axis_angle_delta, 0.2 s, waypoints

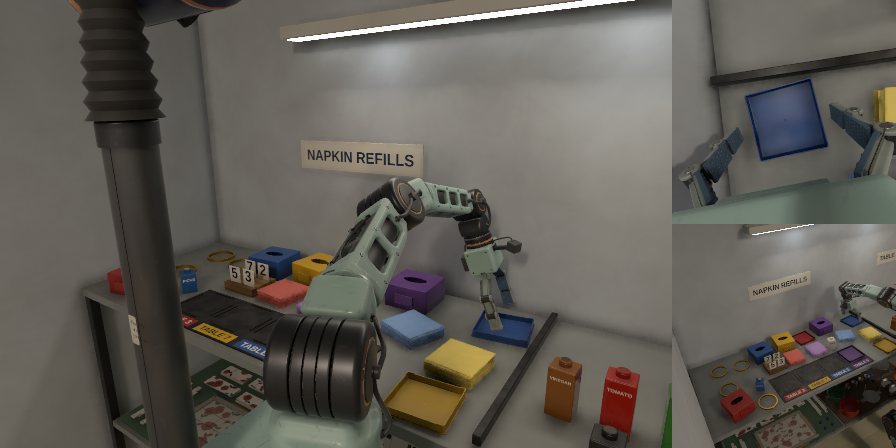R 721 7 39, 4 -34 -94, -99 -13 0, 138. Base. Camera -328 -294 562, 77 58 -27, 59 -80 -3

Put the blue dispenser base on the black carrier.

position: 0.0 0.0 -0.3; rotation: -0.09 -0.98 0.15 0.3
